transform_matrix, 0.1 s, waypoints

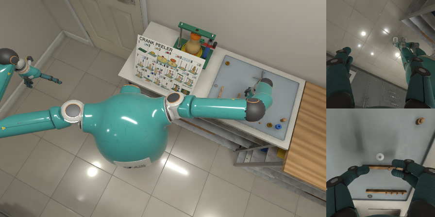R 114 -706 55, 1 1 -100, -90 44 -1, 45, tips 0 -32 130, 12 30 131, -12 30 131. L 232 430 277, 0 0 -100, 0 -100 0, 126, tips 0 75 145, 12 -74 147, -12 -74 147. Base. Camera -232 -150 1131, 30 -3 -95, -9 -100 0
right matrix: -0.439 -0.898 0.013 0.114 -0.898 0.439 0.009 -0.706 -0.013 -0.008 -1.000 0.055; gripper: 0.045; thumb: 0.000 -0.032 0.130; index: 0.012 0.030 0.131; middle: -0.012 0.030 0.131
left matrix: 1.000 0.000 -0.002 0.232 0.000 -1.000 -0.001 0.430 -0.002 0.001 -1.000 0.277; gripper: 0.126; thumb: 0.000 0.075 0.145; index: 0.012 -0.074 0.147; middle: -0.012 -0.074 0.147
base: 0.000 0.000 0.000

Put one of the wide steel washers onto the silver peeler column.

right matrix: -0.430 -0.903 0.013 0.114 -0.903 0.430 0.009 -0.706 -0.014 -0.007 -1.000 0.040; gripper: 0.038; thumb: 0.000 -0.029 0.130; index: 0.012 0.025 0.131; middle: -0.012 0.025 0.131
left matrix: 1.000 0.000 0.000 0.232 0.000 -1.000 0.000 0.430 0.000 0.000 -1.000 0.277
base: 0.000 0.000 0.001
